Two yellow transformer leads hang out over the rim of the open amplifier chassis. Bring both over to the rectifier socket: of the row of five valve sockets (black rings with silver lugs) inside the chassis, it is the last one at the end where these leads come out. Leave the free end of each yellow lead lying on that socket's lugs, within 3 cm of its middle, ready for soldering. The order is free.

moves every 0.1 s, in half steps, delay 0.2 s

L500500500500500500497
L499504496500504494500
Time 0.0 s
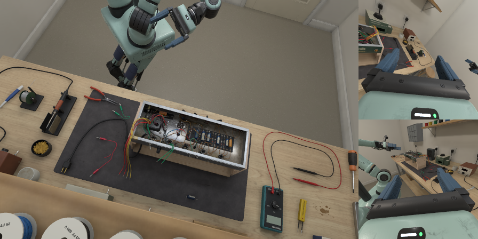C565 R368642464568507427428491431094e386621550 L498643397418517446444460572094e512621494

L496512493497510486494
L491524486496522470500
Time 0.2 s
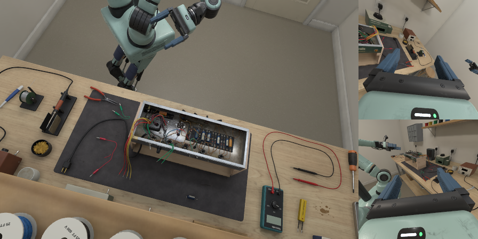C565 R368642464568507427428491431094e386621550 L498643397418518446444460572091e512621494

L489536479494530458492
L485546473494540443500
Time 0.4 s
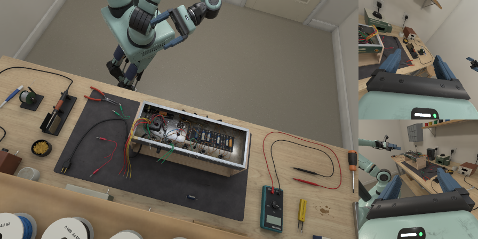C565 R368642464568507427428491431094e386621550 L497644396417523450445464575085e513620492

L485554469493546435493
L485558467492550431500
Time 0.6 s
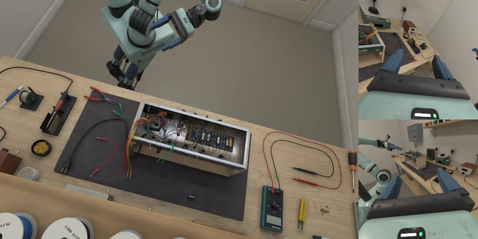C565 R368642464568507427428491431094e386621550 L496649393416538461450477584070e514618486

L488558464491552429492
L489554461492554431500
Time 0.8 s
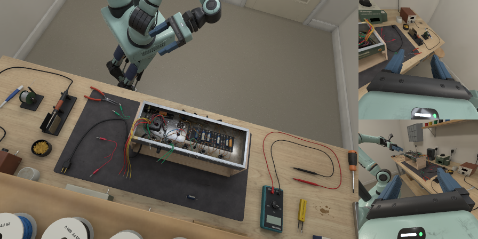C565 R368642464568507427428491431094e386621550 L495653391419550469457486589070e515616479

L490550459492556431493
L492544456492560433500
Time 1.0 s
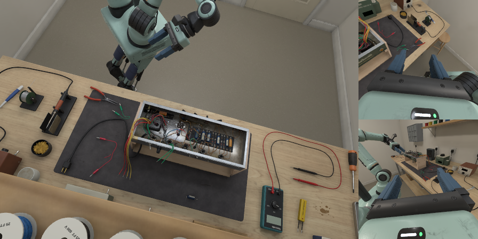C565 R368642464568507427428491431094e386621550 L494658388427565479469496595062e513614471

L495540453493560435494
L496534451494564439500
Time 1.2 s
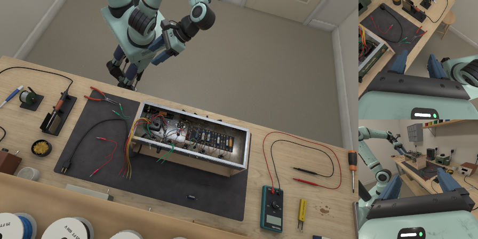C565 R368642464568507427428491431094e386621550 L493662384439578489486503599055e511612463

L495528449495564441493
L497522446495568442500
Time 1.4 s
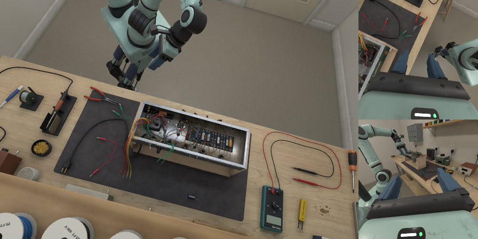C565 R368642464568507427428491431094e386621550 L493665379457590500510505599042e508611456

L496518444498568444493
L495516441501570445500
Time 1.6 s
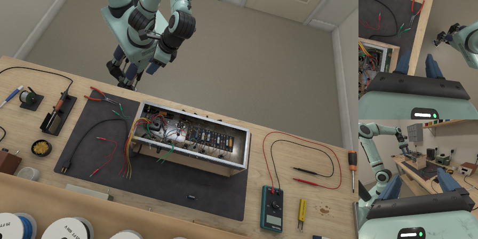C565 R368642463568507427428491431094e386621550 L492667376469595504525504597042e504610448

L491514436501572447494
L488512432502572449500
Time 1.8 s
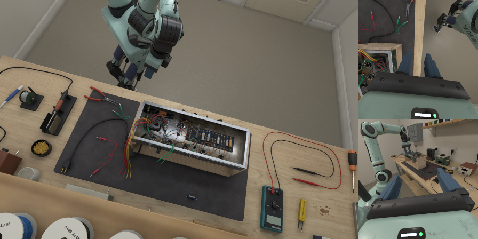C565 R368642464568507427428491431094e386621550 L492668370491599509549496587029e499610441

L482512428504572448496
L477512425506572447500
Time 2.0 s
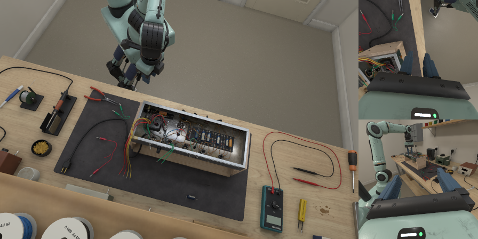C565 R368642463568507427428491431094e386621550 L491669365503599510562490578029e493611434

L470514422506572447497
L464514417508572449500
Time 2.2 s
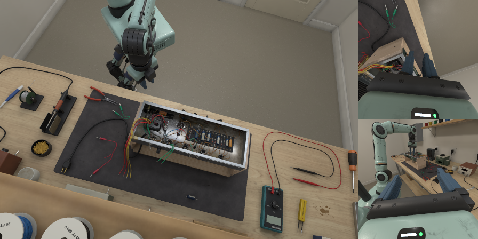C565 R368642464568507427428491431094e386621550 L489670359521597509575478563025e487612428

L459514415508572449496
L453514410511574450500
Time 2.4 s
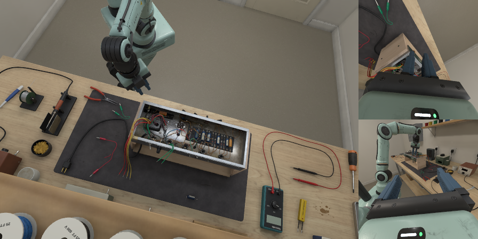C565 R368642464568507427428491431094e386621550 L486672351540591504583462541018e481614423

L449514410511574450497
L447512412511568452500
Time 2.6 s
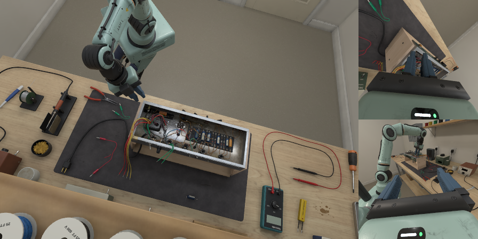C565 R368642464568507427428491431094e386621550 L482673343553585496583449521015e474617418

L451512422509562457500
L459508436508550466500
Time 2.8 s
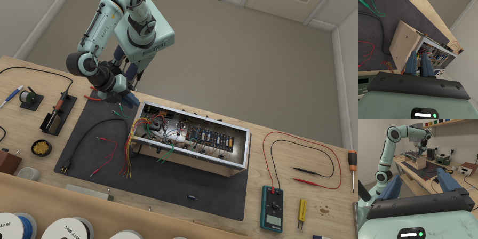C565 R368642463568507427428491431094e386621550 L478674338561579490579439507015e468620414

L471506451506538475500
L481504468503524482500
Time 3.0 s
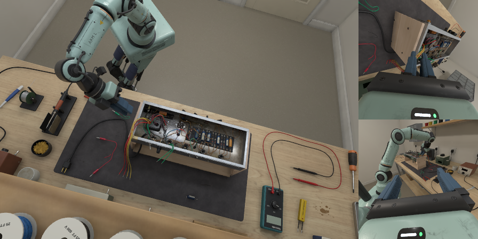C565 R368642463568507427428491431094e386621550 L474675331567572481572431493015e463623411

hold
hold
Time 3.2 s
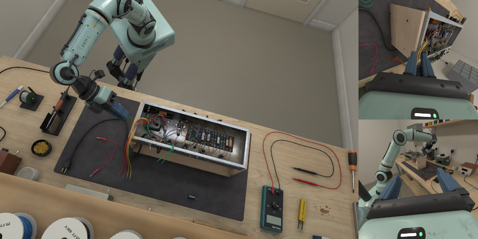C565 R368642464568507427428491431094e386621550 L472675328570568476566427486015e461625410

L500500500
hold
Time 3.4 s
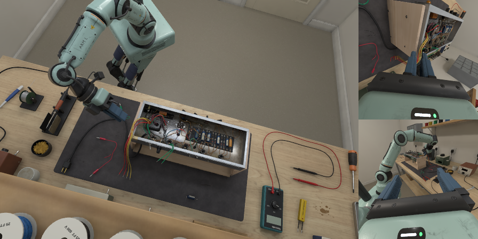C565 R368642464568507427428491431094e386621550 L472675327570566474565425485015e460625410

hold
L506504498
L514510497
L523516494
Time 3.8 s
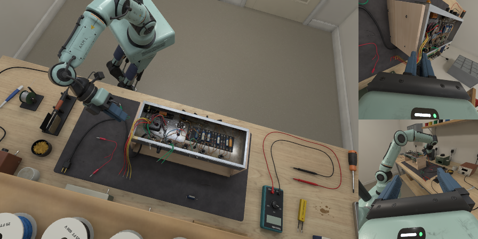C565 R368642464568507427428491431094e386621550 L472675327570566474565426485015e461625410

L527518493
L527518491
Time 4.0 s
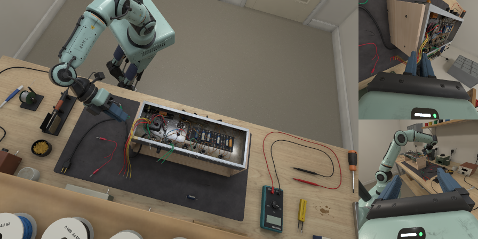C565 R368642464568507427428491431094e386621550 L473676327570566474565426485015e461625410

L527518493
L525518492
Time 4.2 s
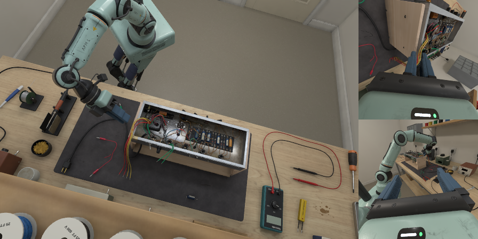C565 R368642464568507427428491431094e386621550 L476678326570566474565425485015e462625410

L525518494
L519514494
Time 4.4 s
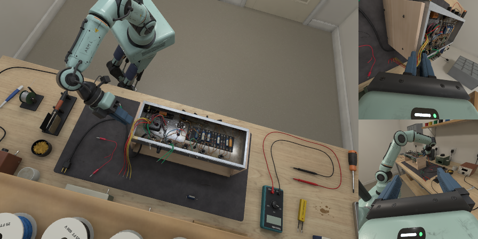C565 R368642464568507427428491431094e386621550 L478679326570566474565426485015e462625409

hold
L504502499
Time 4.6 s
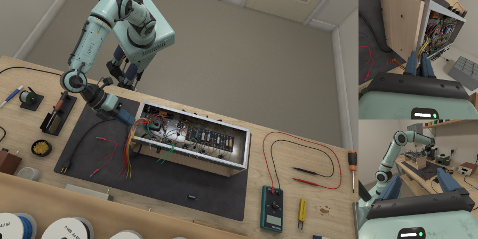C565 R368642464568507427428491431094e386621550 L480681325570566475565425485015e463625409

hold
hold
